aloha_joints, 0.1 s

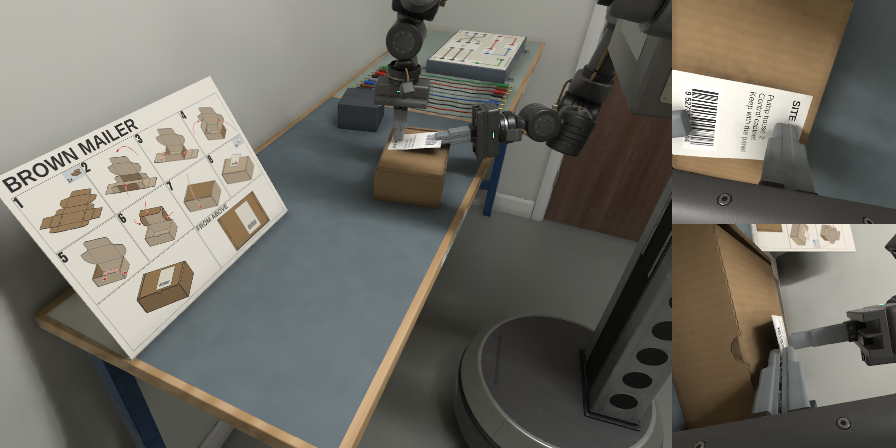R joints 9 8 -79 116 65 -28 -100, 435 30 98, 93 34 -17, 17 1 98, 0. L joints 100 1 -120 87 -61 12 91, 527 41 100, 0 0 -100, 100 8 0, 0. Torso joints 813. Base. Camera 339 984 566, 27 -75 -60, -94 -33 -1
[1.749, 0.012, -2.097, 1.516, -1.058, 0.208, 1.588, 0.00, 0.162, 0.148, -1.387, 2.018, 1.138, -0.488, -1.741, 0.00, 0.813, 0.000, 0.000, 0.000]

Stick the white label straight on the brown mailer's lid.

[1.728, 0.011, -2.106, 1.507, -1.048, 0.190, 1.581, 0.00, 0.162, 0.146, -1.387, 2.018, 1.138, -0.489, -1.743, 0.00, 0.813, 0.000, 0.000, 0.000]
